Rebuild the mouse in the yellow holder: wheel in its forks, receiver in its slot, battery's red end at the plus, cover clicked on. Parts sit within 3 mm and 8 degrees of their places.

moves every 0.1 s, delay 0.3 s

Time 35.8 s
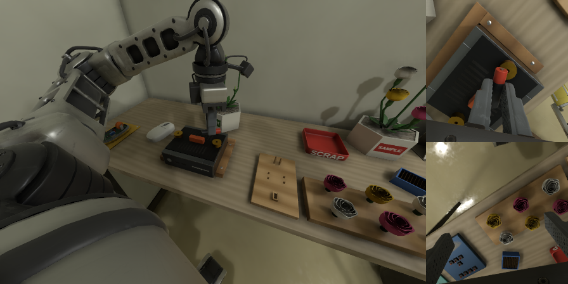C540 R587526262500600500423500564110e603485193 L496554329501600499520499402013e428523334 E540540

L448501517500483501500
L448503516500483500500
L448504515500483500500
L448504514500483501500
Re500500499 L448506512500483501500e478499465
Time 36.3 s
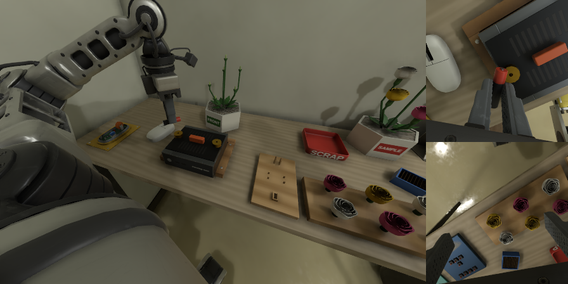C540 R587526262500600500423500564110e603485193 L467553340500600500551500414013e405529319 E540540

L448508511500483501500e480491462
L447509510500483500500e483484462
L448511510501483500500e487480464
L449512509501483501500e491476467
L450514508501483501500e495483476
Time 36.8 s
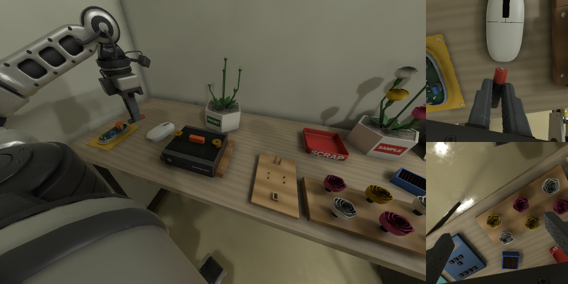C540 R587526262500600500423500564110e603485193 L438556347500600499576499435013e392529299 E540540

L458516507500486500500
L468517505500489500500
L483519503
L494519501
L500513500
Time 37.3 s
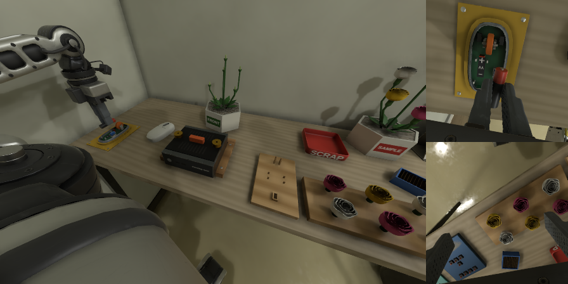C540 R587526262500600500423500564110e603485193 L411564351500600500592499462013e387521284 E540540

hold
hold
hold
L500501500500499500500
L500503501
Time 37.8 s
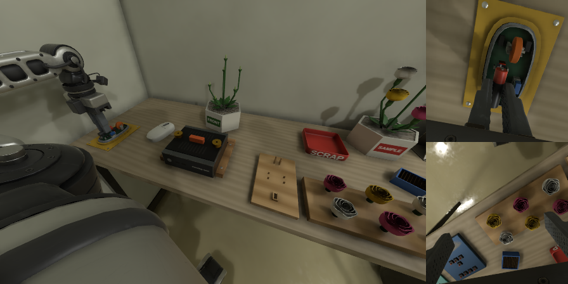C540 R587526262500600500423500564110e603485193 L406571352500600500594500466013e387521282 E540540

L500505501
L501507500
L501507499
L500506500
L500506500
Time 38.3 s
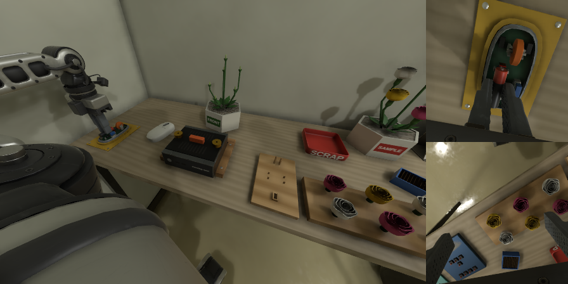C540 R587526262500600500423500564110e603485193 L406573352500600500594500467013e387521283 E540540

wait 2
L500501500
L500499499
hold
L500499500
hold
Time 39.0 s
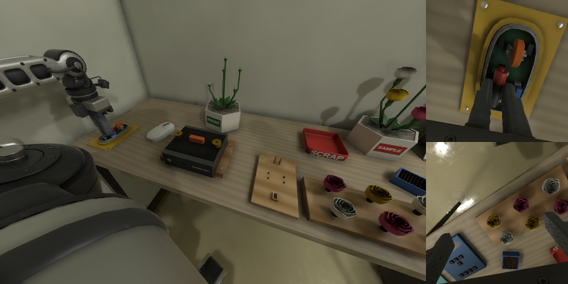C540 R587526262500600500423500564110e603485193 L406574352500600500594500467013e387521282 E540540

hold
L499500500499500500500
L499501499497500501500
L500502499495500502500
L500502500494500502500
L500502500494500502500
L500502500494500502500
